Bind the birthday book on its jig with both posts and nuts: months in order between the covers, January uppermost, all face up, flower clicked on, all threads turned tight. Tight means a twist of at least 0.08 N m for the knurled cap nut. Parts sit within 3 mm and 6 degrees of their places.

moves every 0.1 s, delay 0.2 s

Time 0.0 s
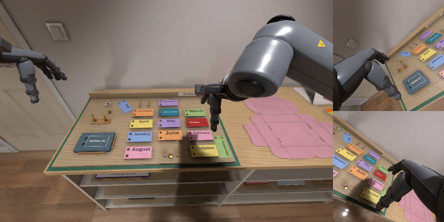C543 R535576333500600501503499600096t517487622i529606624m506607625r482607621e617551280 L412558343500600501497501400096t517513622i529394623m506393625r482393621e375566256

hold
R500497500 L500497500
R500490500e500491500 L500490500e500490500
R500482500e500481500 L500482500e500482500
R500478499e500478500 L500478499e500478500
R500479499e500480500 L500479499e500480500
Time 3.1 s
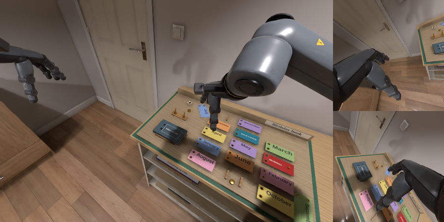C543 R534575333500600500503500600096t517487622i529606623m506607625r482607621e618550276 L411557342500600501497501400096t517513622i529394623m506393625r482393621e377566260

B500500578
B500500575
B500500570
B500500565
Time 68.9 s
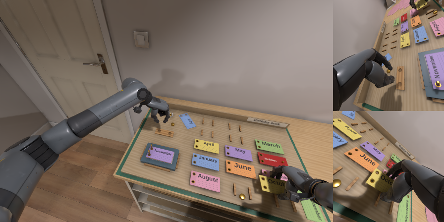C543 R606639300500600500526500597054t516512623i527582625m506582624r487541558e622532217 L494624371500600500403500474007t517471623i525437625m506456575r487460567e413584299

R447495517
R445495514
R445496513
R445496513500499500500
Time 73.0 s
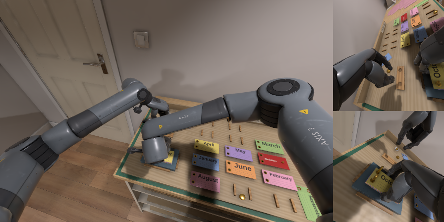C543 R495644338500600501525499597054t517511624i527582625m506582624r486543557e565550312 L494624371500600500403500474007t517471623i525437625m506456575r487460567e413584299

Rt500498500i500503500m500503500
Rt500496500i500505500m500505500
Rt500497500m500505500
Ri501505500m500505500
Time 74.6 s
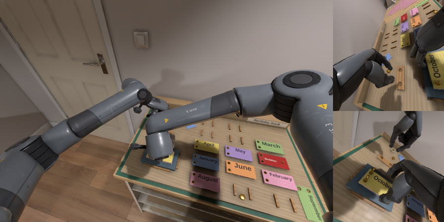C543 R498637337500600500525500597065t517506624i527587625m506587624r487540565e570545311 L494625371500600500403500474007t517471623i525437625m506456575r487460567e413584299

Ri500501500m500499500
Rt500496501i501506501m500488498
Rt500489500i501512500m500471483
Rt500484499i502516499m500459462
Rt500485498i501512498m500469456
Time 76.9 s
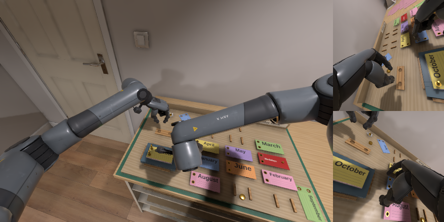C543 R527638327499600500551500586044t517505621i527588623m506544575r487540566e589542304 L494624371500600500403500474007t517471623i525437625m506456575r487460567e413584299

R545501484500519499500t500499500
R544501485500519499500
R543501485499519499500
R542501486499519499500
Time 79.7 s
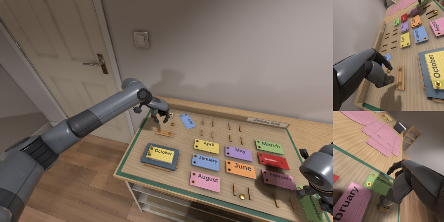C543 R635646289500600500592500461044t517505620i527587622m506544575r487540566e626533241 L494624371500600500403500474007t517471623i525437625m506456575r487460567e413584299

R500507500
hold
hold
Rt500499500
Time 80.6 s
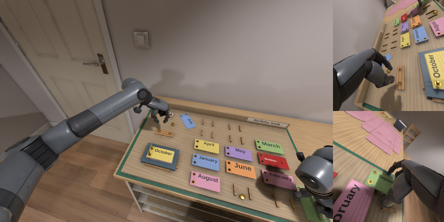C543 R635650289500600501591500459041t517507618i527586619m506544575r487540566e627535245 L494624371500600500403501474007t517471623i525437625m506456575r487460567e413584299

R502508500t500506500i499493500m500500498r500500499
R501505500t500505499i499494499m500500497r500500497
Ri500496499
Rm500500497r500500497
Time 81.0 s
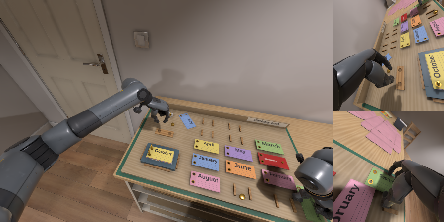C543 R635652289500600501591500459032t517513612i527580613m506544574r487540566e627536246 L494624371500600500403500474007t517471623i525437625m506456575r487460567e413584299

Rm500500497r500501498
hold
hold
hold
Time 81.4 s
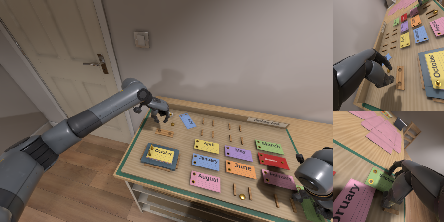C543 R635652289500600501591500459032t517513610i527579611m506544570r487541562e627536246 L494624371500600500403500474007t517471623i525437625m506456575r487460567e413584299

hold
hold
R500503501
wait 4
R500502500
R500501500
R500500501i500496499m500500499r500500499
R501498501
R502498500
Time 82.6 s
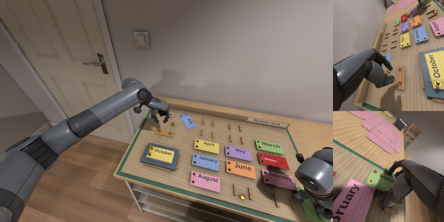C543 R635652288500600500591500459031t517514610i527579611m506544569r487541562e627536246 L494624371500600500403500474007t517471623i525437625m506456575r487460567e413584299

R503498499t501504499
R503495499t501505499i499495499m500500499r500501499
R501492500
R500488500t501507499i499493499m500500498r500501498
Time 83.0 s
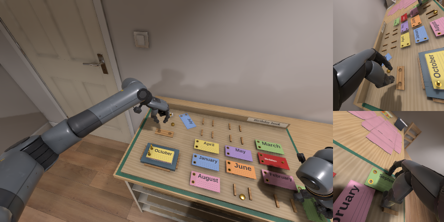C543 R635651288500600500591501459031t516514610i527579611m506544569r487541561e626535245 L494624371500600500403500474007t517471623i525437625m506456575r487460567e413584299

R500483500
R498476501t501508499i499492498m500500497r500500497
R494471502500499500500
R481476506500496500500
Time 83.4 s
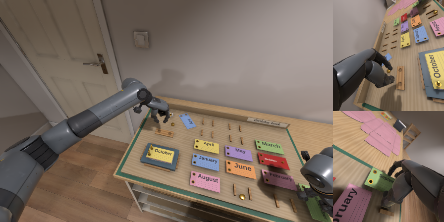C543 R636647288499600500591501459031t517514610i527579611m506544567r487542560e626533240 L494624371500600500403500474007t517471623i525437625m506456575r487460567e413584299

R467486511500492500500m500501498r500501499
R457493516500488500500
R451496518500485500500
R451498518500483500500
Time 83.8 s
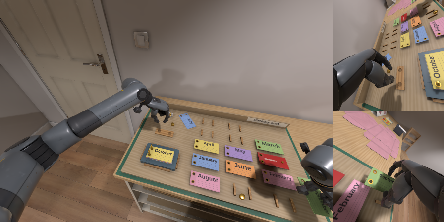C543 R628637291499600501594501465031t516514610i527579611m506544564r487542557e625531236 L494624371500600500403500474007t517471623i525437625m506456575r487460567e413584300

R453498517500481500500e498502532
R456497515500481500500
R458497515500481500500
R459499513499481501500
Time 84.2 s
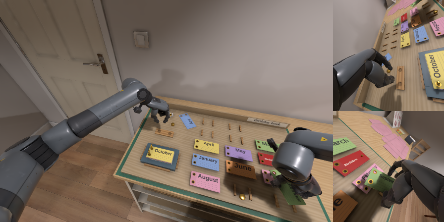C543 R610635298499600500599501486031t516514610i527579611m506545563r486543557e626533247 L494624371500600500403500474007t517471623i525437625m506456575r487460567e413584299

R460498514500481501500
R462497514501481500500
R462497513500482500500
R463498513500482500500
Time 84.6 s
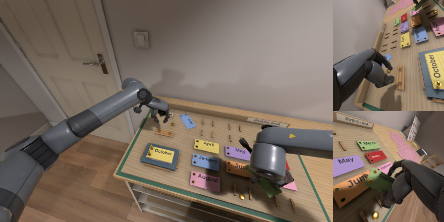C543 R589634305500600500598500519031t516514610i527579611m506545563r486543557e623534261 L494624371500600500403500474007t517471623i525437625m506456575r487460567e413584299

R463498514500481501500e485500529
R462498514500481501500
R462498513500481501500
R461498513500481500500
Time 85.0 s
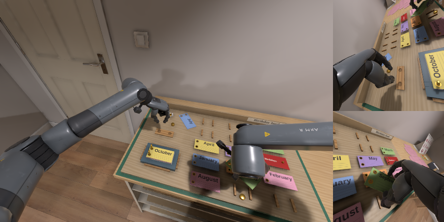C543 R573633312500600500589500545031t516514610i527579611m506545563r486543557e618535274 L494624371500600500403500474007t517471623i525437625m506456575r487460567e413584299

R460497515501481500500
R458497515501482501500
R456497516500482501500
R454497516500482501500
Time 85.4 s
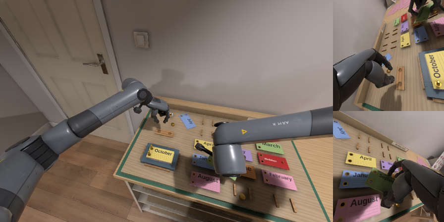C543 R555632318501600500573500569031t516514610i527579611m506545563r486543557e609536287 L494625371500600500403500474007t517471623i525437625m506456575r487460567e413584299

R451497517500482501500e468500525
R449497518500484500500e466501525
R448497518500486500500e465504523
R448499516500491501500
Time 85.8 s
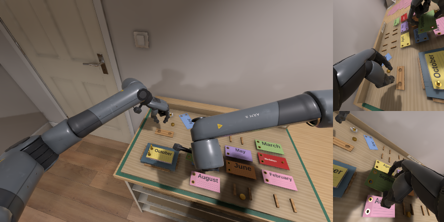C543 R535631325500600500551500586031t516514610i527579611m506545563r486543557e597536298 L494625371500600500403500474007t517471623i525437625m506456575r487460567e413584299

R449499515
R450500513
R453501512
R463502509t502508499
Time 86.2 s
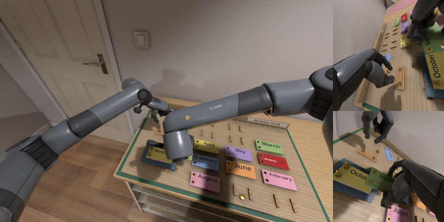C543 R515630332501600500539500592031t516514610i527579611m506545563r486543557e581540308 L494625371500600500403500474007t517471623i525437625m506456575r487460567e413584299

R477504506
R490507503
R498508501
R500506500
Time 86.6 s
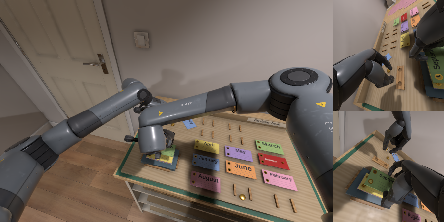C543 R497631337501600500539500592031t517514610i527579611m506545563r486543557e566544312 L494625371500600500403500474007t517471623i525437625m506456575r487460567e413584299

R500502500
hold
hold
R501501499
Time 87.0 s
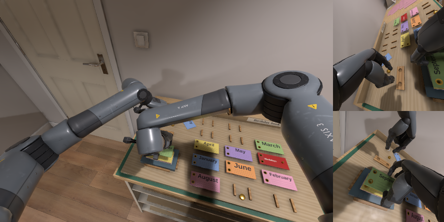C543 R495634337500600500539500592031t517514610i527579611m506545563r486543557e565546312 L494625371500600500403500474007t517471623i525437625m506456575r487460567e413584299

R502504499
R501507500
R500508500
R500509500
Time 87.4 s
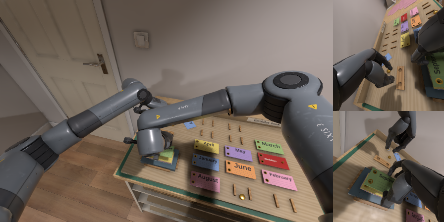C543 R496635337500600500539500592031t517514610i527579611m506545563r486543557e565546312 L494625371500600500403500474007t517471623i525437625m506456575r487460567e413584299

R500509500
hold
hold
hold
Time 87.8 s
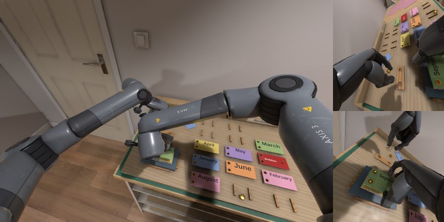C543 R496638337500600500539500592031t517514610i527579611m506545563r486543557e564548312 L494625371500600500403500474007t517471623i525437625m506456575r487460567e413584299

R500506499
R500512499
R500514500
R500512500t501506499i499494498
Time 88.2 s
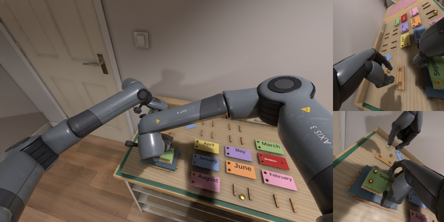C543 R496639337500600500539500592031t517514610i527579611m506545563r486543557e564549312 L494625371500600500403500474007t517471623i525437625m506456575r487460567e413584299

R500508499t501502500i500498500
Rt500500501i500501501
Rt500499502i500502503
Rt500498503i500503504
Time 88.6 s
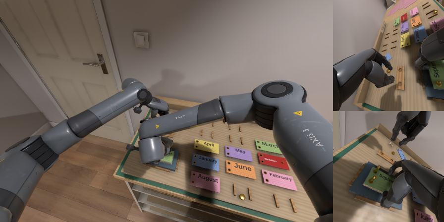C543 R496645337500600500539500592032t517514610i527579611m506545563r486543557e563552312 L494625371500600500403500474007t517471623i525437625m506456575r487460567e413584299

Rt500497504i500503505
Rt500496506i500505507m500500502r500499501
Rt500496505i500505506m500499506r500499505
Rt500497504i500503504m500498507r500497507
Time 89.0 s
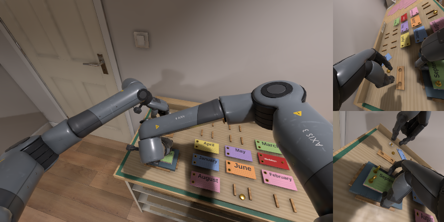C543 R496645337500600500539500592036t517511613i527582615m506545563r486543557e563552312 L494625371500600500403500474007t517471623i525437625m506456575r487460567e413584299

Rt500498501i500501500m500499508r500498507
R501498500i500499499m500500506r500499505
R503492500r500500503
R506486499
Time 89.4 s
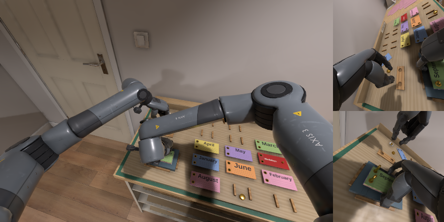C543 R496645337500600500539500592041t517507618i527587621m506543570r487540563e563552313 L494625371500600500403500474007t517471623i525437625m506456575r487460567e413584299

R508483498m500500501r500500501
R508484498
R504490498
hold
